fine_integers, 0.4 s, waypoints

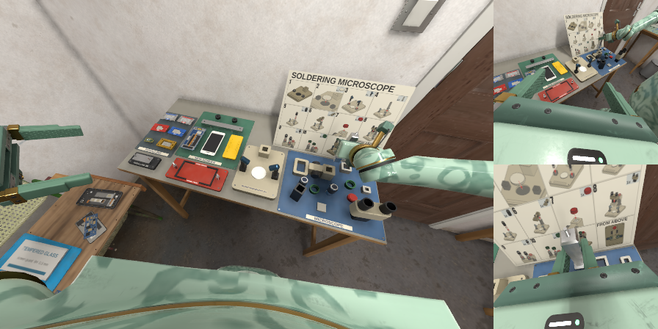R 566 -299 901, 83 -15 -53, -17 -98 0, 22. L 301 330 1097, 60 -70 -38, -78 -62 -10, 110. Base. Camera 150 7 1330, 56 6 -82, 11 -99 0
56601,-29949,90140,26705,-2367,14718,2159,30084,33010,109697,20500,-10768,14420,11000,0,0,0

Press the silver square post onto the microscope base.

58001,-15770,92012,26703,-2376,14736,0,30076,33070,109672,20494,-10764,14422,11000,2,0,-4
